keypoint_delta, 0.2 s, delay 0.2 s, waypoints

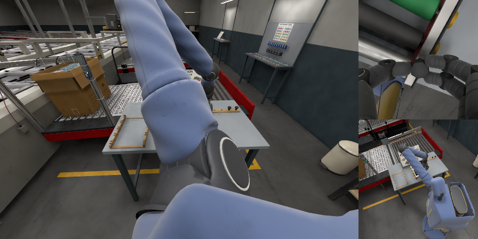R 149 553 666, 0 100 0, 91 0 41, 19, tips 0 -22 157, 15 20 158, -15 20 158. Base. Head -74 37. Camera 653, 0 60 80, 100 0 0

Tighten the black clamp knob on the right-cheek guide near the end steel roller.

R500500499512500517490500484t500516492i500486494m500486494 B500500500 E504501
